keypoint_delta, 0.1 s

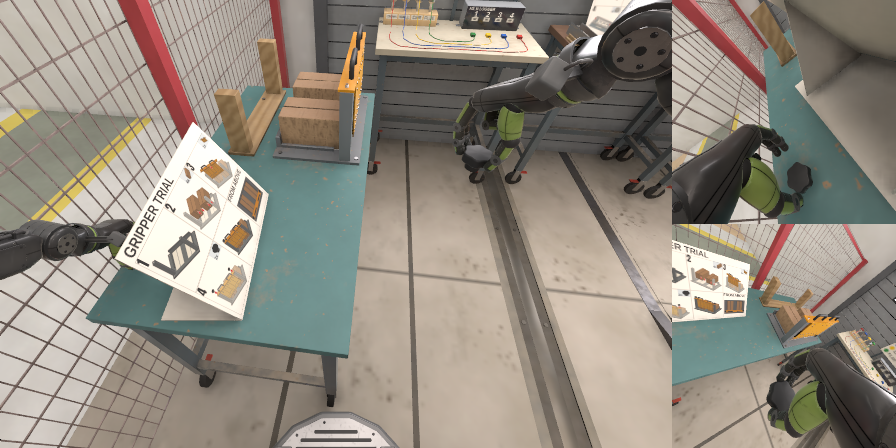R 223 287 386, 1 100 0, -50 0 87, 37, tips 15 19 124, 24 71 125, 6 73 125, -10 43 56, -22 42 51. L -503 616 424, -1 100 1, 3 1 -100, 62, tips 15 -9 124, 24 -85 125, 6 -85 125, -10 -40 66, -22 -39 60. Base. Head 0 50. Camera 682, 0 77 64, 100 0 0

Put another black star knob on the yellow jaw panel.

R500500500493500514507500488t501518497i499492498m500490497r500499500l500500500 L500520500501500504500500495t500500500i500500500m500500500r500500500l500500500 B500500500
